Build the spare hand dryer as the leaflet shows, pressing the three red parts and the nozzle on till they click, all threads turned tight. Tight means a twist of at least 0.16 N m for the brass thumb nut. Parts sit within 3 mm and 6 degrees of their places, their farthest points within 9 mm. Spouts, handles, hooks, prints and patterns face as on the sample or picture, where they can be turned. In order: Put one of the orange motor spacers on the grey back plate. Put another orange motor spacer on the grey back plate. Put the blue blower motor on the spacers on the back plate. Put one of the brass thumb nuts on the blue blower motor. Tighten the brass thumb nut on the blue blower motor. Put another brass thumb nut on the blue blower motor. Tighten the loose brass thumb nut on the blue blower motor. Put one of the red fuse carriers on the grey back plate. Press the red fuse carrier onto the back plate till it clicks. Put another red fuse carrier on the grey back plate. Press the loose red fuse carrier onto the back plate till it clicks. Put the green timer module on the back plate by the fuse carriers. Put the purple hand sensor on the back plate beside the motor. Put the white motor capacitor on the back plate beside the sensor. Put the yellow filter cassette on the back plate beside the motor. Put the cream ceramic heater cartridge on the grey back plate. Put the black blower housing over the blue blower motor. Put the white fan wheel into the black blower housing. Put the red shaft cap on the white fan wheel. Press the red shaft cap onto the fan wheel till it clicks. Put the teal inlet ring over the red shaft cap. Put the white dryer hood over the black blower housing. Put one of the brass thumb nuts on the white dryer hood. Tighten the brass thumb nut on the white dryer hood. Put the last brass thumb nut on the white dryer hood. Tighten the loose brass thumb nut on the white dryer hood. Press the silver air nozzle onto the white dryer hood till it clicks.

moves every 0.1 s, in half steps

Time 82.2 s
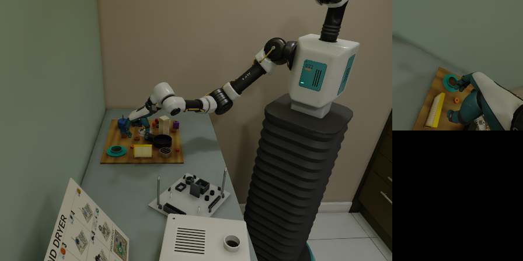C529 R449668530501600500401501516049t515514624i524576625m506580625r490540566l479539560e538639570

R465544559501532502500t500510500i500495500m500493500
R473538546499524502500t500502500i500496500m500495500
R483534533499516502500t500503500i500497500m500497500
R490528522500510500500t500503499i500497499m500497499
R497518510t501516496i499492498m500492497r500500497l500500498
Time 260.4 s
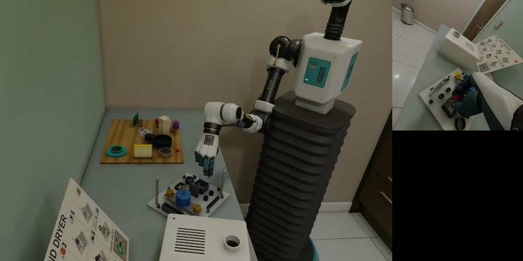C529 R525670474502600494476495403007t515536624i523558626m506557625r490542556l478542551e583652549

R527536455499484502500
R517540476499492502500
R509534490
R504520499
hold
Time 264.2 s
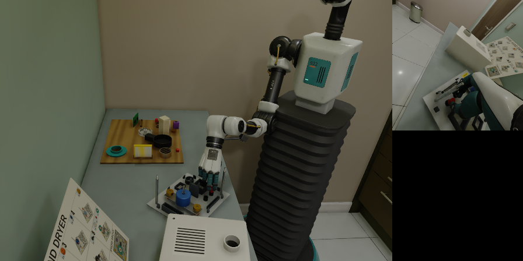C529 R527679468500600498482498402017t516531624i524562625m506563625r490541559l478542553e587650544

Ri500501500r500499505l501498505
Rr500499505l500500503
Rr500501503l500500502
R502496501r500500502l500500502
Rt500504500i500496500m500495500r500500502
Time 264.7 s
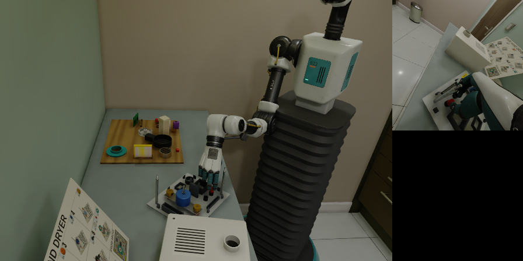C529 R527679468500600498482498402018t515530624i524563625m506563625r490540565l478540559e587650544

R500496500
Rt500504500i500495500m500495500
R502498501499500502500t500504500i500495500m500495500
Rt500504500i500495500m500495500
Rt500504500i500495500m500495500
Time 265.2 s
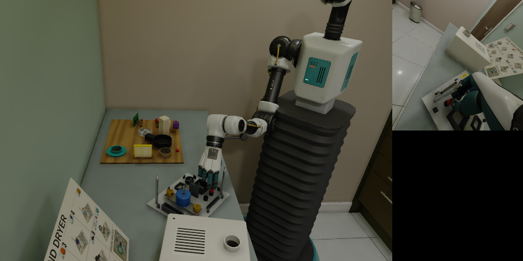C529 R527679468499600497482497402003t515537624i524555625m506555625r490540566l478540559e587650544

R502498501t500504500i500495500m500495500
R502500501t500504500i500496500
Rt500504500
R502500501t500501500
Rt500505498i499496498m500497498r500500499l500500499
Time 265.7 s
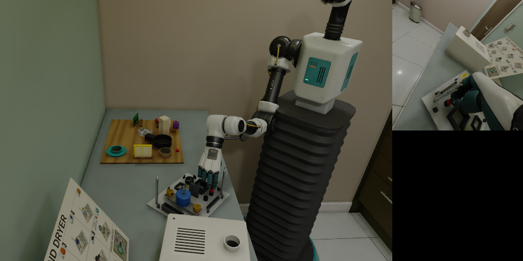C529 R527679468499600497482497402000t516540624i524551626m506551626r490540566l478540559e587650544

Rt501510496i498494498m500495497r500500497l500500498
Rt501514494i498493497m499493496l501500497
Rt500505498i499497499m500497499r500500497l501501497
R504502501t500502500i499498500m500499500r500500497
R504508499r500500497l500500498
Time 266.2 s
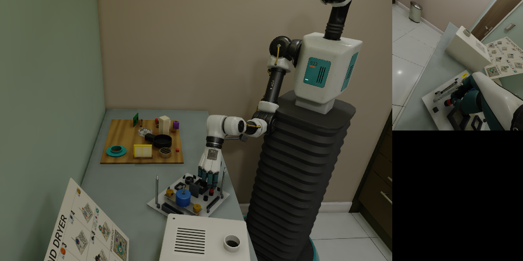C529 R527680468499600497482497402000t515541624i524550626m506550625r490540562l479540556e587650544

R502512499r500501498l500500498
R502516501t500506498i499497498m500498498l500500499
R502522501t501510497i499495498m499496498
R502528501t501513495i499494497m499494497r499501498l500500499
R502532499t501513495l500501498
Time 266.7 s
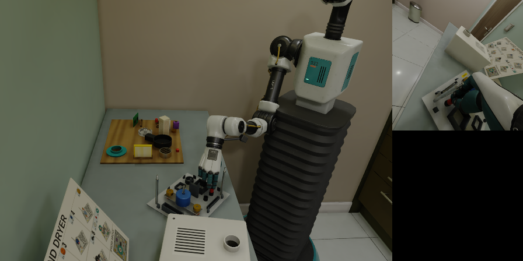C529 R527680468498600496481496402000t515543624i524548625m506549625r490541559l479540554e586650544

R502534499t501511495i499496498r500501497
R502536499m500496498r500501498l500501498
R502536499t501512495i499497498r500501498
R502536499
Rt500512496m499496498r500501499
Ri499498499
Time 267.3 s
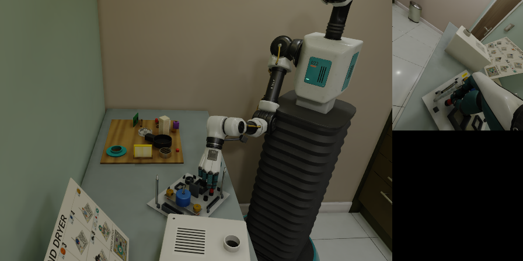C529 R527680468498600497481496402000t515542623i524547625m505548624r490543556l478542551e586650544

Rt500511496
Rt500511495i500498499m500497498
R498488499501502498500t500508496i501501500m500499499
R495464509501504498500t499498499i502509502m500507501r500498504l501498502
R484448529500512500500t499485501i503518502m501517502r500496506l501498506
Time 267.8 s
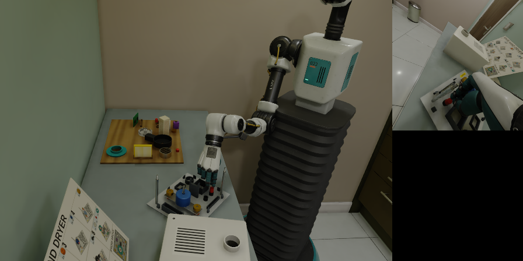C529 R526677469499600497480497402000t514541622i524550626m505552624r490542558l479541553e586650544

R474458565500522500500t499482501i502520502m501517501r500498505l501498507
R462466591500532500500i501516500m501514501r500500503l500499505
R456474606500540500500t500493501i499508499r500500502l500500503
R451476609502548501500t501499501m500502500r500500502
R448480608502554501500i499500499r500500502
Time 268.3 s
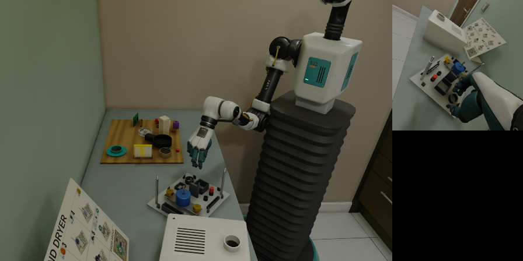C529 R515670492499600498449498414029t514524624i525569626m506568626r490540564l479539559e581655560

R448480606502558501500r500500502
R451480605502560501500i499499500r500500502
R452480601502560499500
R454480599502560499500t501501500i499499500m501499500
R455482596502562501500
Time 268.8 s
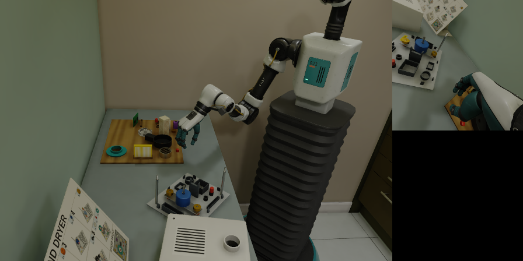C529 R502666518499600500413499450027t514525624i524568626m506568625r490540566l479539559e573655580

R456482594502562501500
R456482592502562501500
R457482590500560500500
R457482590500562500500
R457482590501562498500
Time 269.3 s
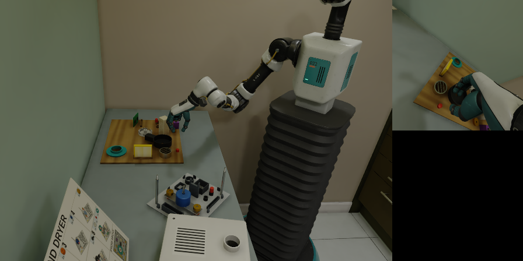C529 R491662541499600500400499501026t515526624i524567626m507567625r490540566l479539559e563649597

R457482590502562499500
R456482592502562499500
R456480594502560501500
R455480596500560500500
R454480599500560500500
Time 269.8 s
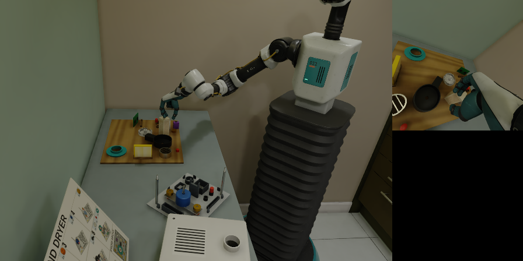C529 R479658565500600501414500551026t515526624i524567626m507567625r490540566l479539559e550634612

R452480601500560500500
R451478605500560500500
R448478606500558500500
R448486606502554501500
R451500605500548500500
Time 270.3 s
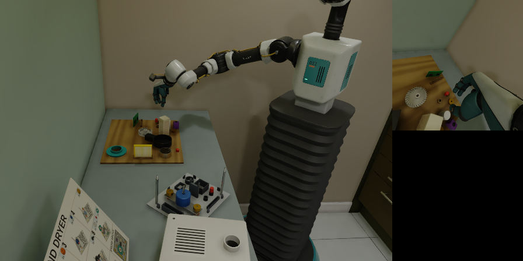C529 R466655592501600501448500586026t515526624i524567626m507567625r490540566l479539559e539610625

R462528585500540500500
R477558554501532502500
R495582519500522500500
R504578501
R505564495502502501500
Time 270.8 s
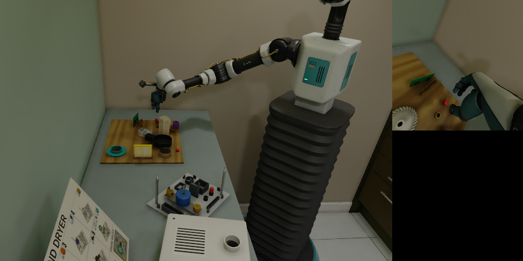C529 R462670602501600500467501594026t515526624i524567626m507567625r490540566l479539559e541621618

R505550497
R503532497
R502514499
hold
hold
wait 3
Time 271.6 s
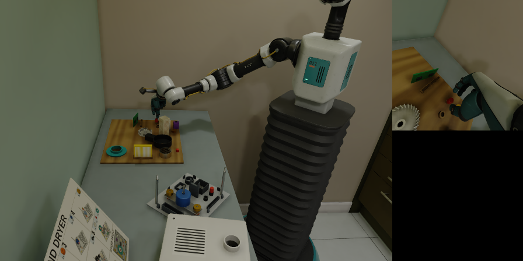C529 R462676601501600501466500594026t515526624i524567626m507567625r490540566l479539559e544627613

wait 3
R504506501
R506518502499500502500
R506526502
R504526501
R502522501
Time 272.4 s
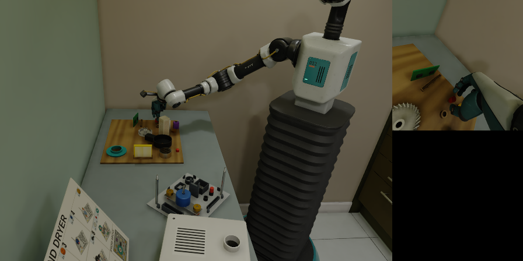C529 R462681602500600500466500594026t515526624i524567626m507567625r490540566l479539559e545629613

R502516499
R502508499
hold
hold
hold
Rt500505500i500494500m500495500
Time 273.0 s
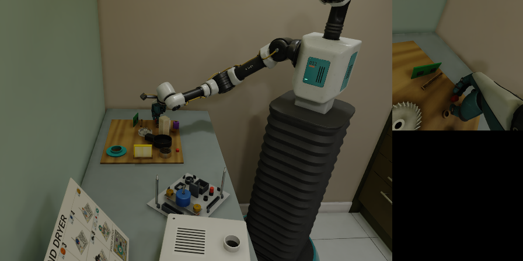C529 R462684602500600500466500594026t515526624i524567626m507567625r490540566l479539559e546631611

hold
Rt500505500i500494500m500494500
Rt500504500i500493500m500494500
Rt500504500i500494500m500494500
Rt500504500i500493500m500494500
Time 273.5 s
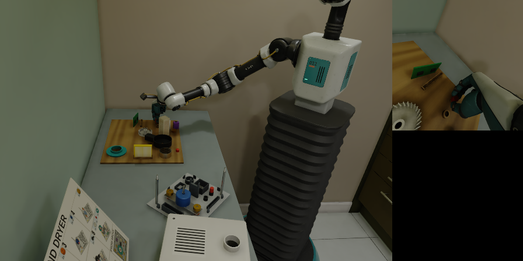C529 R462684602500600500466500594010t515532625i524557626m507558626r490540566l479539559e546630611

Rt500499500i500496500m500494500
Rt500502499i499497499m500498499
Rt501508498i499496498m499498498r500500499l500500499
Rt502515496i499496498m499497498r500500497l500500497
Rt502515496i499494498m499496498l501500497
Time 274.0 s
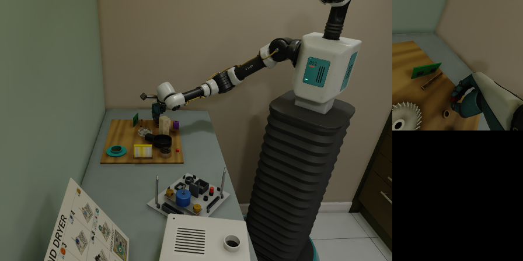C529 R462684602500600500466500594007t515534624i524556626m506556626r490540564l478539558e546630611

Ri498493497m500494497r500500497
Ri498492497r500500497l501501498
Rt501512496l500500498
R502498499r500500497l500500498
Rr500500497l500500498
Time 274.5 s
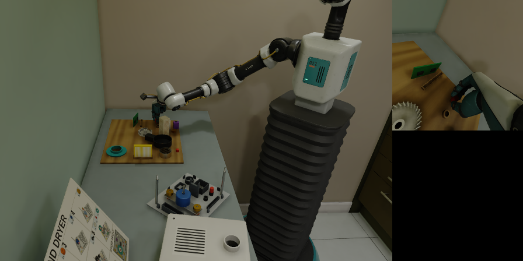C529 R462684602500600500466500594006t515534624i524556626m507556625r490540560l479540554e546631611

hold
Rr500501498l500501498
hold
R502492499
R502472499r499501499l500501499
R502446501
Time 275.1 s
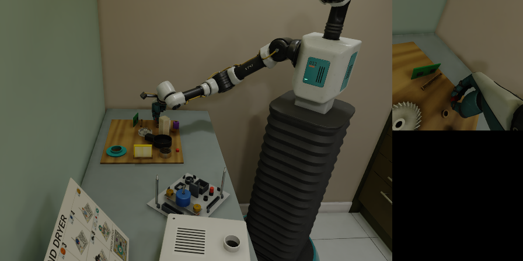C529 R462681602500600500466500594006t515534624i525556626m507556625r490541557l478541552e545630612

R502418501500498500500
R502402494500494500500r500501499
R501400467500482500500
R499414435500470500500
R499446406500460500500
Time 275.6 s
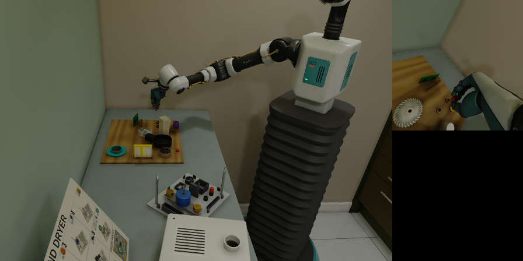C529 R462660594500600500453500588006t515534624i525556626m507556625r490542556l478542551e541619619

R496474387500454500500
R494492378500450500500
R495494376500446500500
R495494381499444502500
R499494384499442502500
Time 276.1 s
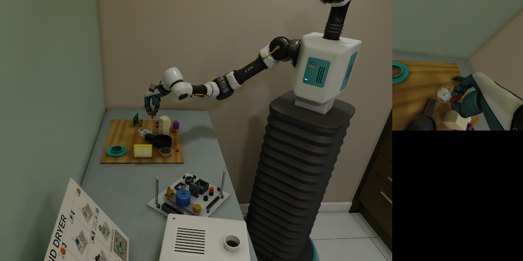C529 R460658564499600500419500559006t515534624i525556626m507556625r490542556l478542551e543633598

R504494387499440502500
R513494392498440499500
R524494397498440499500
R533494401498440501500
R539494405499440502500
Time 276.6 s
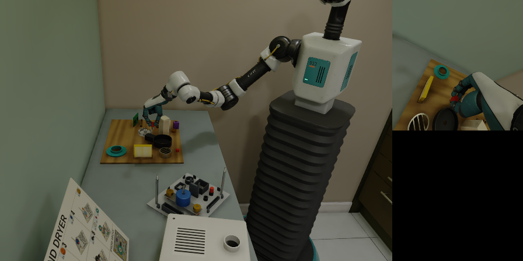C529 R465657538499600499401500511006t515534624i524556626m507556625r490542556l478542551e547640584

R542494408499440502500
R542494408498440499500
R542494408498440499500
R539494409498440499500
R541494410498440499500
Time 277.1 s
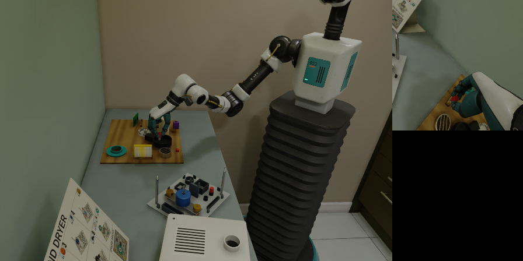C529 R474657515500600499408500461006t515534624i524556626m507556625r490542556l478542551e551643574

R541494410498440499500
R544492408500440500500
R550492410500440500500
R560494411498440499500
R571494416498440499500
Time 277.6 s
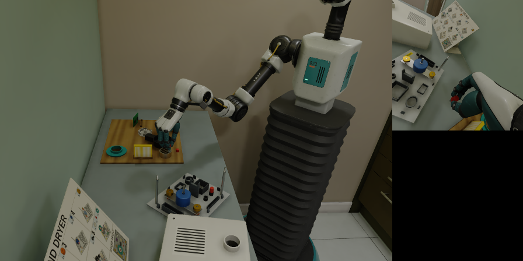C529 R486656492501600499440500420006t515534624i525556626m507556625r490542556l478542551e554642560

R579494422498440499500
R588492422500440500500
R590492423500442500500
R592492422498444499500
R592496422498448499500
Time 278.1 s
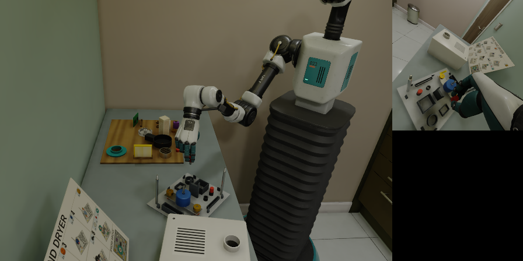C529 R508655473502600499486499401006t515534624i524556626m507556625r490542556l478542551e562641545

R588512427500454500500
R580530435500460500500
R556558455501466498500
R529574477498474499500
R510578494498486499500
